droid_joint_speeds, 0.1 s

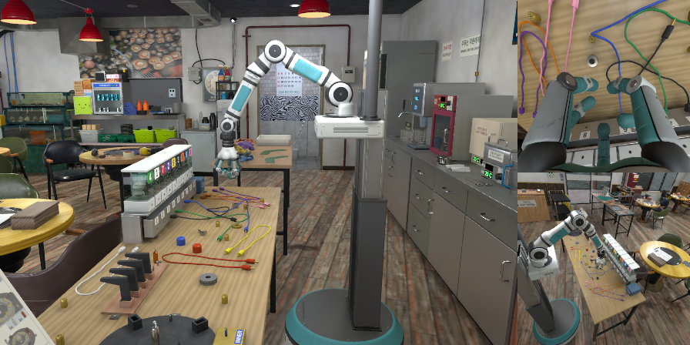R joints -4 51 101 0 28 -19, 587 38 990, 1 0 -100, 92 40 0, 38, tips 0 -27 145, 21 -7 144, 16 22 108, -16 22 109, -20 -7 144. Torso joints 919. Base. Camera 240 1943 1418, 10 -97 -21, -99 -10 -1

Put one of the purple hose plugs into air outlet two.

[0.04, 0.00, 0.00, 0.04, 0.00, -0.07, 0.76, 0.000, 0.000, 0.000, 0.000, 0.000, 0.000, 0.000, 0.000, 0.000, 0.000, 0.000, 0.000, 0.000, 0.000, 0.000, 0.000, -0.001, -0.087, 0.00]
